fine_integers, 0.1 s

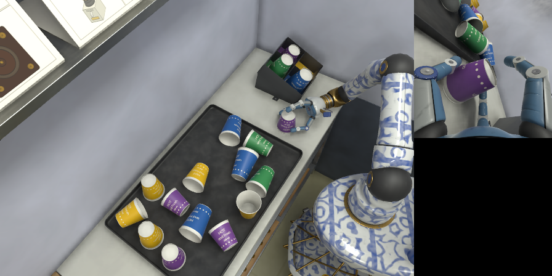R 334 -325 62, 86 51 -8, 47 -71 52, 87, tips 0 -52 147, 44 25 147, -45 26 147. Base. Camera 439 492 1111, 16 -54 -83, -98 -17 -7
33366,-32536,6164,19708,11854,21230,8699,0,-5186,14689,4443,2535,14701,-4462,2568,14699,0,0,0

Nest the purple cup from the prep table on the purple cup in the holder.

33412,-32540,6158,19989,11982,20931,9281,0,-5483,14689,4725,2729,14703,-4758,2765,14699,3,-3,0
